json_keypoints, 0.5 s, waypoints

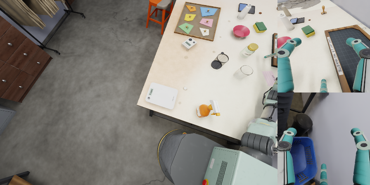R 306 -341 875, 53 67 -51, 85 -45 29, 142, tips 0 -82 147, 71 41 147, -71 41 147. L 146 1045 857, 1 90 -43, 91 17 37, 142, tips 0 70 146, 60 -35 147, -91 -53 134. Base. Camera -433 9 1625, -23 27 -94, 88 48 -8
{"right": {"points": [242.4, -421.7, 936.9, 237.8, -304.9, 851.5, 374.8, -377.4, 898.7], "thumb": [0.0, -81.8, 146.7], "index": [70.7, 40.8, 146.7], "middle": [-70.7, 40.8, 146.7]}, "left": {"points": [144.7, 936.4, 908.7, 219.7, 1058.5, 887.2, 71.5, 1031.3, 827.4], "thumb": [0.0, 70.2, 146.2], "index": [60.4, -35.2, 147.0], "middle": [-91.0, -52.9, 133.9]}, "base": [0.0, 0.0, 0.000]}

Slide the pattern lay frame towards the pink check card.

{"right": {"points": [242.3, -421.8, 936.7, 237.8, -304.8, 851.5, 374.8, -377.4, 898.8]}, "left": {"points": [97.8, 929.4, 912.3, 154.2, 1047.7, 850.6, -0.3, 1001.5, 834.0], "thumb": [0.0, 70.5, 146.6], "index": [60.6, -35.4, 146.9], "middle": [-94.3, -54.4, 130.6]}, "base": [-0.3, 0.0, 0.001]}
